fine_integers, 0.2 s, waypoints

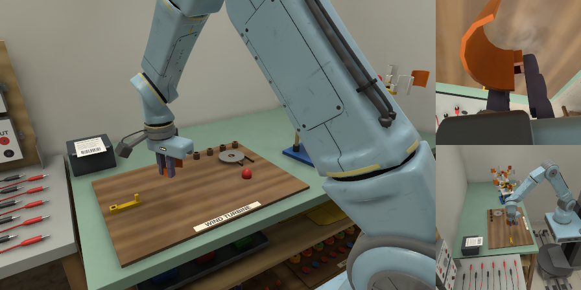R 537 127 88, 0 0 -100, -88 -48 -1, 15. Base. Camera -38 291 417, 80 -43 -42, -48 -87 -3
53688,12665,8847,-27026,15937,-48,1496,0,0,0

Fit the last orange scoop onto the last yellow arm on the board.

54901,17024,9447,-24463,19653,-57,787,2,7,2
